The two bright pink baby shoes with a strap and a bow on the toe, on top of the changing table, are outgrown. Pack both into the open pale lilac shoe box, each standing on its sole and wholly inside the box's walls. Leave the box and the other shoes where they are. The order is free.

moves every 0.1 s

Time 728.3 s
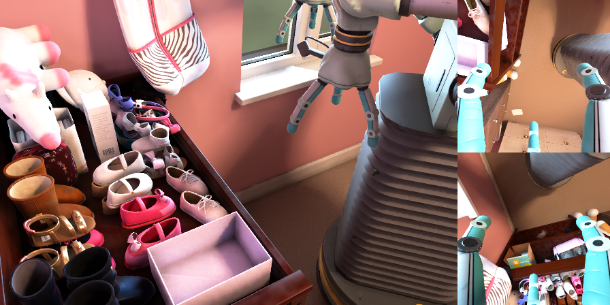C540 R551598492500600500473500404142t500418647i571541647m429541647e593556546 L548601398500600500527500596142t500582647i571459647m429459647e610542364

R502499501 L501499501t500499500i499501500m501501500
L497500500500499501500t500491500i492505500m508505500
L490503499500497502500t500488500i490506500m510506500
L479506498500494504500t500489500i490505500m510505500
L467510497501491507500t500492500i491505500m509505500
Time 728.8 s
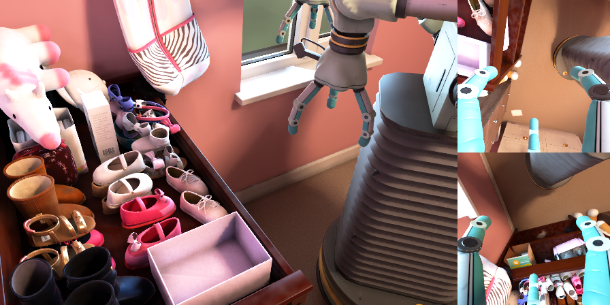C540 R551598492500600500473500404142t500418647i571541647m429541647e593556546 L545602398499600500525500597125t500571647i561465647m439465647e608542364

L456514496501489509500t500494500i490505500m510505500
L447518495501486511500t500495500i490506500m510506500
L440520494501485512500t500495500i491506500m509506500
L437522493501484513500t500493500i490506500m510506500
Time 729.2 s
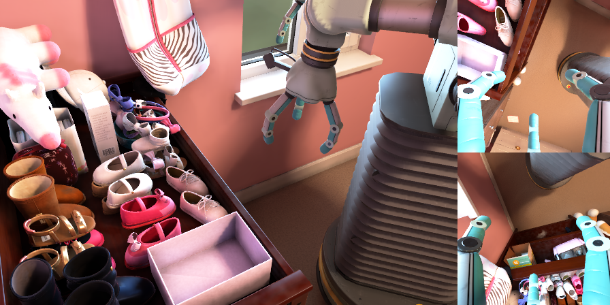C540 R551598492500600500473500404142t500418647i571541647m429541647e593556546 L529607396489599500511501599103t500563647i550471647m450471647e600545366

L436523493502483513500t500492500i490506500m510506500
L436524494502483514500t500492500i490506500m510506500
L435525494502483514500t500492500i490506500m510506500
L435525494501483514500t500492500i489506500m511506500
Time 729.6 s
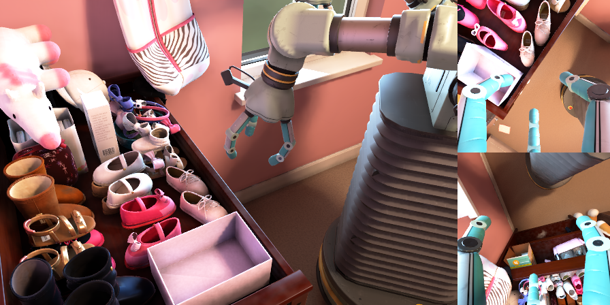C540 R551598492500600500473500404142t500418647i571541647m429541647e593556546 L507615394475597499492499600079t500554647i538478647m462478647e588551369

L436526494501483514500t500491500i489506500m511506500
L436527494501483514500t500489500i495503500m505503500
L438528494501484514500t500488500i495503500m505503500
L439529494501484513500t500488500
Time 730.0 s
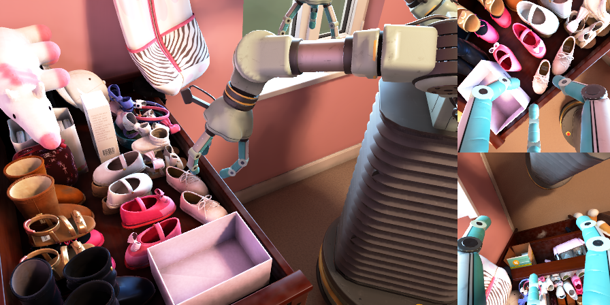C540 R551598492500600500473500404142t500418647i571541647m429541647e593556546 L486624391463593494474496596057t500541647i529483647m471483647e576558375

L445528495501485512500t500497499i494503499m506503499
L451526496501487511500t500489497i484509494m516509494
L461522498501491508500t500496499i497502499m503502499
L470517498t500489498i491505497m509505497
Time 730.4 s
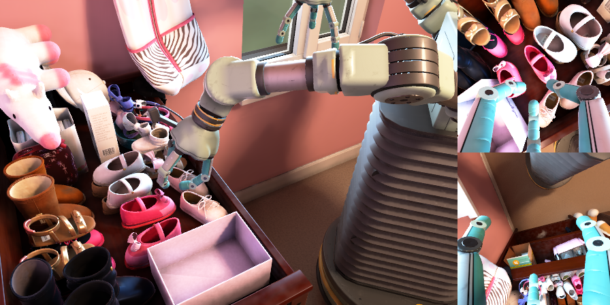C540 R551598492500600500473500404142t500418647i571541647m429541647e593556546 L469633390454588489461491591033t500530645i519489644m481489644e565566383

L481511499500498503500t500501502i508495503m492495503
Lt500502501
hold
hold
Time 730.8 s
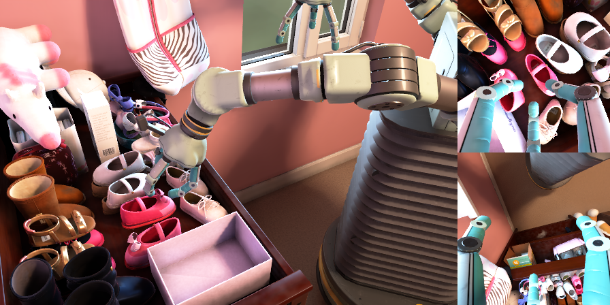C540 R551598492500600500473500404142t500418647i571541647m429541647e593556546 L464636389452587488459490591044t500531646i525485647m475485647e561571386

hold
hold
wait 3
L503496501
hold
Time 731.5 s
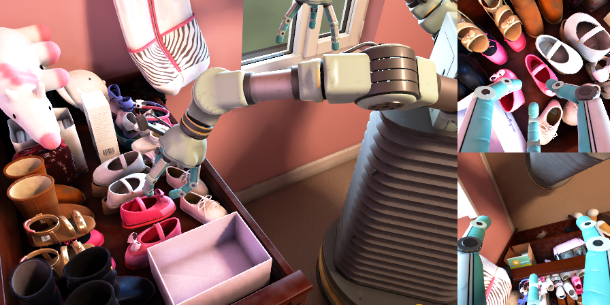C540 R551598492500600500473500404142t500418647i571541647m429541647e593556546 L464636389452587488459490591046t500531646i526485647m474485647e561571386

hold
hold
L502498501
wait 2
Lt500497501i493504502m507504502
hold
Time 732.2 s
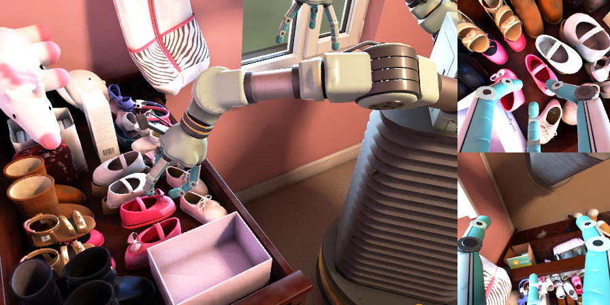C540 R551598492500600500473500404142t500418647i571541647m429541647e593556546 L464636389452587488459490591041t500530647i524486648m476486648e562570386

Lt500498500i493504501m507504501
Li492505500m508505500
Li491505499m509505499
Li491506499m509506499
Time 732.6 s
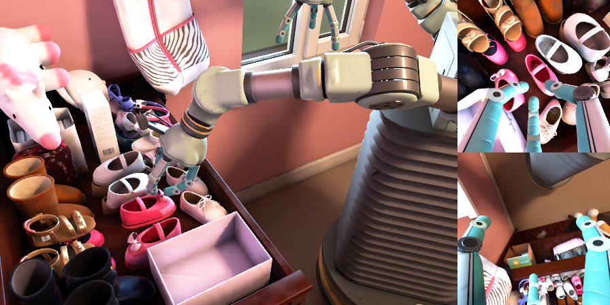C540 R551598492500600500473500404142t500418647i571541647m429541647e593556546 L464636389452587488459490591028t500529647i516491649m484491649e562570386

Li491505498m509505498
hold
Li496502499m504502499
hold
hold
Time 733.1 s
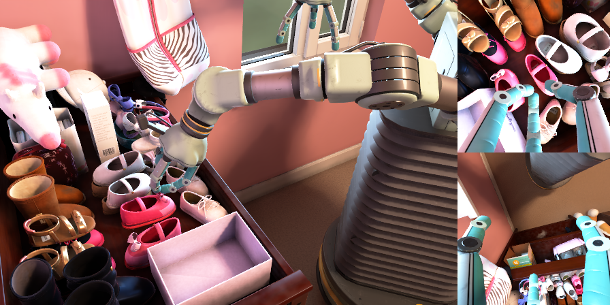C540 R551598492500600500473500404142t500418647i571541647m429541647e593556546 L464636389452587488459490591015t500529646i508496647m492496647e562570386

L500505500500499500500
L498512499
L495522497500498500500
L493529496e487528503
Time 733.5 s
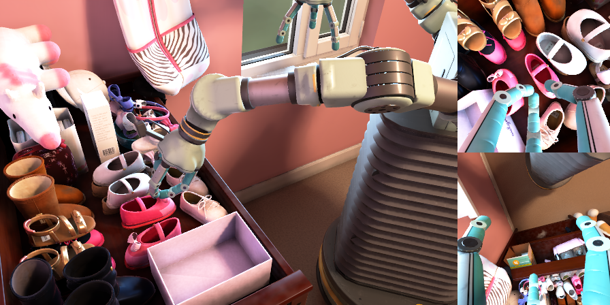C540 R551598492500600500473500404142t500418647i571541647m429541647e593556546 L463641389452587488458490590015t500528646i507496647m493496647e560573386

L492532495501498500500e486531504
L492531494
L493527494
L495523496e488517515
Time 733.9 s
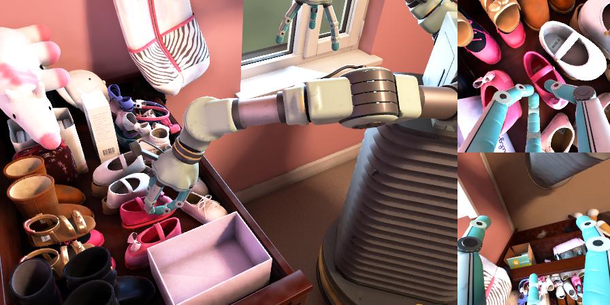C540 R551598492500600500473500404142t500418647i571541647m429541647e593556546 L459651387453587488457489589015t500528646i507496647m493496647e557581387

L497518497e489509520
L498512498e490504523
L499505499499500501500
hold
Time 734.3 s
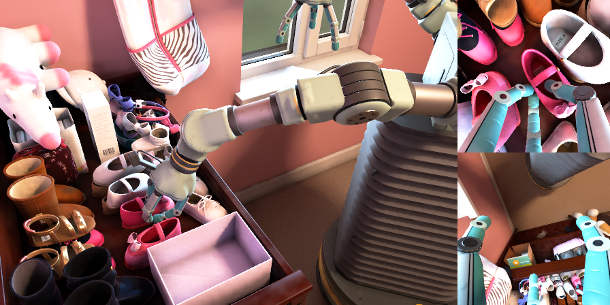C540 R551598492500600500473500404142t500418647i571541647m429541647e593556546 L458655386453587488457489589015t500528646i507496647m493496647e554582392

hold
hold
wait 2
Lt500496500i496502499m504502499
Lt500495500
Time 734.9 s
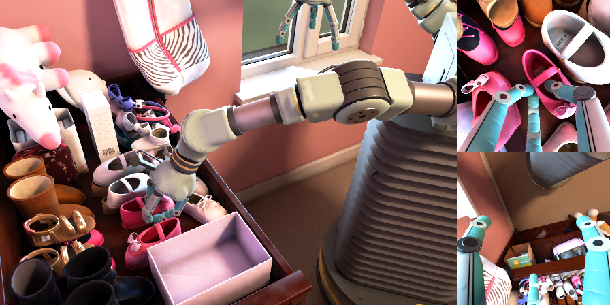C540 R551598492500600500473500404142t500418647i571541647m429541647e593556546 L458655386452587487457489589014t500528646i507496647m493496647e554582393

Lt500495500i496502500m504502500
Lt500495500
Lt500495500i497501499m503501499
Lt500495500
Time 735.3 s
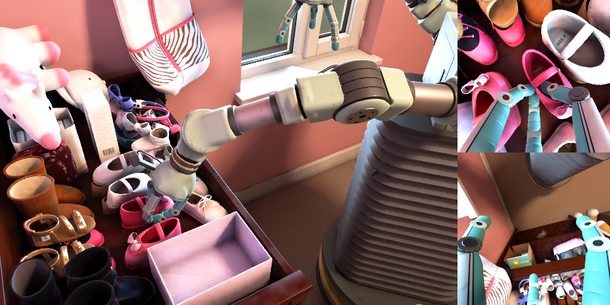C540 R551598492500600500473500404142t500418647i571541647m429541647e593556546 L458655386452587487457489589008t500521646i507497648m493497648e554582393

Lt500495500
Lt500495500
Lt500495500
Lt500499499i496501498m504501498
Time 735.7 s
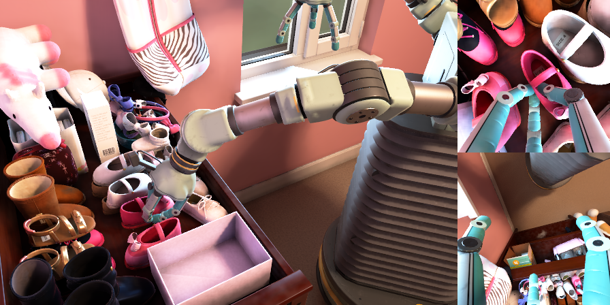C540 R551598492500600500473500404142t500418647i571541647m429541647e593556546 L458655386452587487457489589004t500516647i507497648m493497648e554582393

Lt500495497i489505494m511505494
Lt500490494i482509488m517509488
Lt500486493i478511485m522512485
Lm521511485
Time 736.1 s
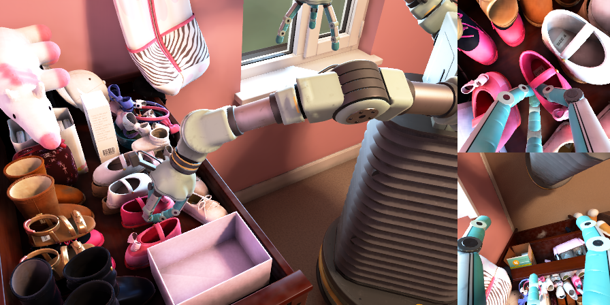C540 R551598492500600500473500404142t500418647i571541647m429541647e593556546 L458656386452587487457490589001t500514645i505499647m494498647e554582393

hold
hold
hold
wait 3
L503493501
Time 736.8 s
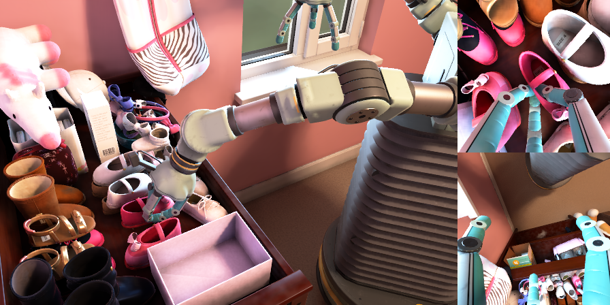C540 R551598492500600500473500404142t500418647i571541647m429541647e593556546 L458655386452587487457490589000t500514645i505499647m494499647e554582393

L503488501
L504480501
L505472500
L507463499
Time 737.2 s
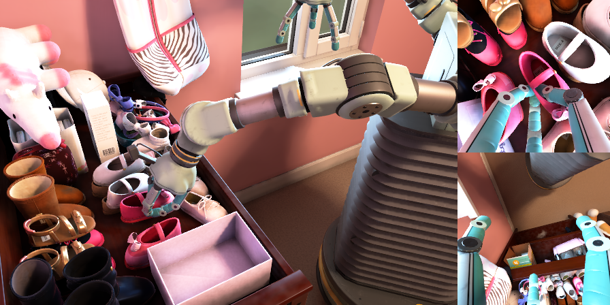C540 R551598492500600500473500404142t500418647i571541647m429541647e593556546 L459650385452587487457489589000t500514645i505499647m494499647e555579393

L508455498
L513450494499501499500
L518448488499503499500e516477486
L528456476498503498500e523477474
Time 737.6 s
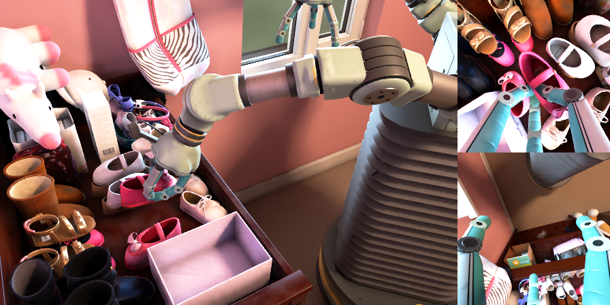C540 R551598492500600500473500404142t500418647i571541647m429541647e593556546 L462635383453587487458491590000t500514645i505499647m494499647e559571391

L536468464498504498500e529479463
L541481455498504498500e532483458
L543489451498504498500e534487457
L543495451498504498500e534492459
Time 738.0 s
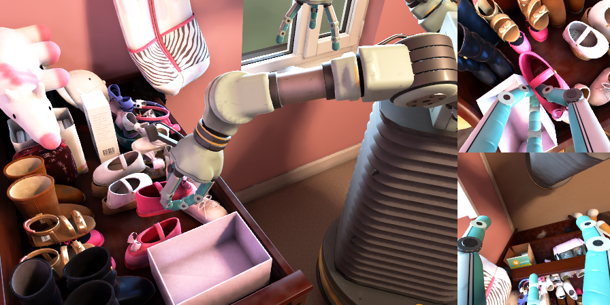C540 R551598492500600500473500404142t500418647i571541647m429541647e593556546 L473629371454588487461493592000t500514645i505499647m494499647e570563378

R501499501 L542498453498504498500
L538500459
L532500464499503498500
L526500472
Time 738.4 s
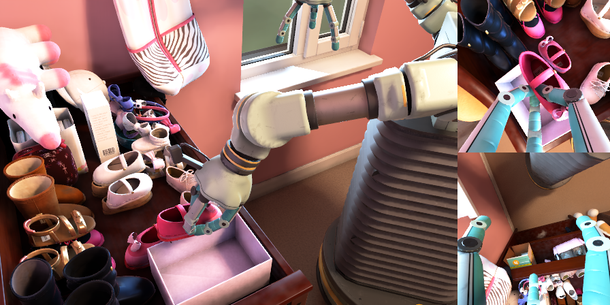C540 R551598492500600500473500404142t500418647i571541647m429541647e593556546 L484629357455588488465495593000t500513645i505499647m494499647e581562366

L520500479
L513499487
hold
L504498498
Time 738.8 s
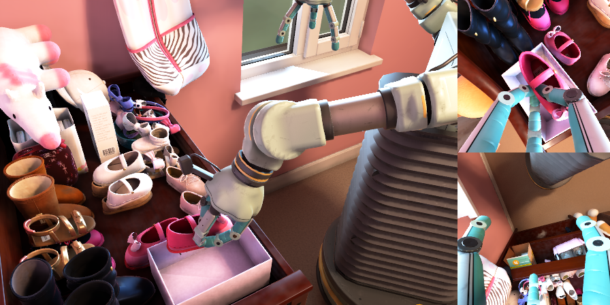C540 R551598492500600500473500404142t500418647i571541647m429541647e593556546 L489629351455589488466496594000t500513645i505499647m494499647e585562361

hold
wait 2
L502505501
L501512502499499500500
L501524502
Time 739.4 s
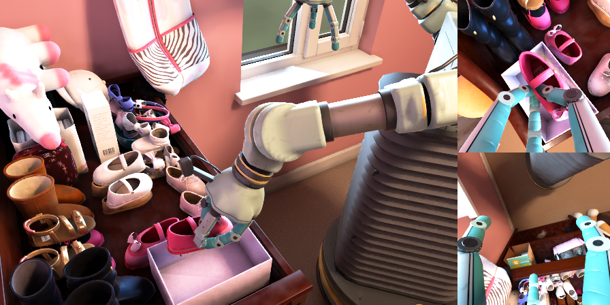C540 R551598492500600500473500404142t500418647i571541647m429541647e593556546 L489630351455589488466496594000t500513645i505499647m494499647e585563361

L500531503
L500535503
L500535503500500500500
L501532502
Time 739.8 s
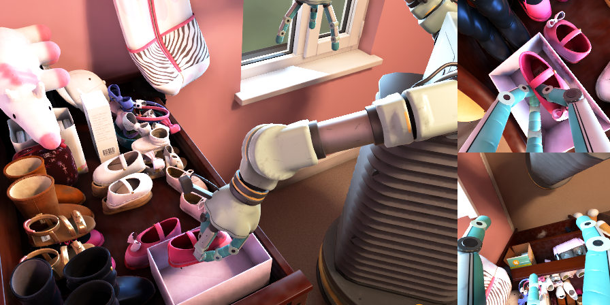C540 R551598492500600500473500404142t500418647i571541647m429541647e593556546 L489642351456589487465497594000t500513645i505499647m494499647e582566361

L501529502
L502524502
L502520502
L502515501
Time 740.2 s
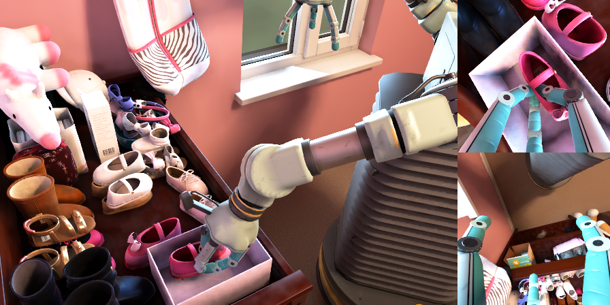C540 R551598492500600500473500404142t500418647i571541647m429541647e593556546 L489651351456589487465497594000t500513645i505499647m494499647e580570361

L501511501
hold
hold
hold
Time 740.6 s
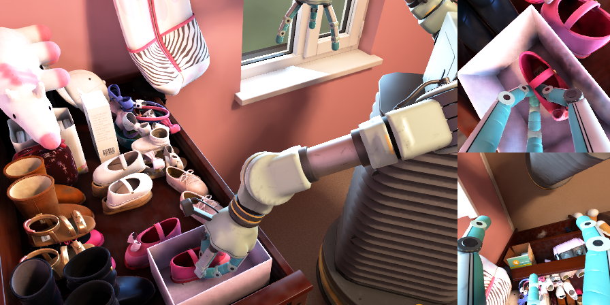C540 R551598492500600500473500404142t500418647i571541647m429541647e593556546 L488654351456589487465497594000t500513645i505499647m494499647e579572361

L502498501
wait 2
Lt500505499i502497500m499497500
hold
Lt500505499
